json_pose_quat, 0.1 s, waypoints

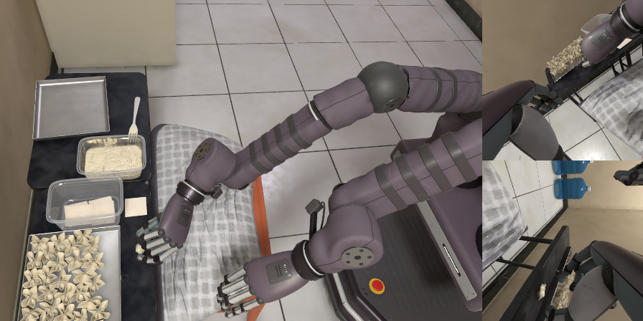R 878 -33 538, 78 -1 -62, 1 100 0, 24, tips 15 14 139, 15 70 140, 6 35 80, -9 32 70, -22 32 63. L 659 128 620, 0 0 -100, -100 0 0, 114, tips 15 24 137, 21 -109 141, 4 -109 141, -13 -110 136, -28 -111 118. Camera 834 358 1360, -21 -57 -79, -97 19 12
{"right": {"position": [0.878, -0.033, 0.538], "rotation": [0.435, 0.003, 0.901, -0.002], "gripper": 0.024, "thumb": [0.015, 0.014, 0.139], "index": [0.015, 0.070, 0.140], "middle": [0.006, 0.035, 0.080], "ring": [-0.009, 0.032, 0.070], "little": [-0.022, 0.032, 0.063]}, "left": {"position": [0.659, 0.128, 0.620], "rotation": [0.000, 0.707, -0.707, -0.001], "gripper": 0.114, "thumb": [0.015, 0.024, 0.137], "index": [0.021, -0.109, 0.141], "middle": [0.004, -0.109, 0.141], "ring": [-0.013, -0.110, 0.136], "little": [-0.028, -0.111, 0.118]}}

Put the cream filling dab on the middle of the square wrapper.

{"right": {"position": [0.879, -0.033, 0.537], "rotation": [0.436, 0.001, 0.900, -0.001], "thumb": [0.015, 0.013, 0.139], "index": [0.014, 0.070, 0.140], "ring": [-0.009, 0.031, 0.070], "little": [-0.022, 0.032, 0.062]}, "left": {"position": [0.658, 0.127, 0.620]}}
